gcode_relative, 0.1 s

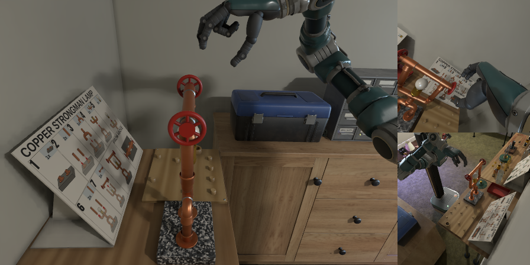R 490 -251 1247, 45 -5 -89, 89 -6 45, 60, tips 15 9 124, 24 84 125, 6 84 125, -10 40 66, -22 39 59. Base. Camera 592 259 1327, -11 -88 -46, -99 11 3

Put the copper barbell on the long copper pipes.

G91 G1 X0.0 Y0.0 Z0.0 A0.0 B0.0 C0.0 S59.8
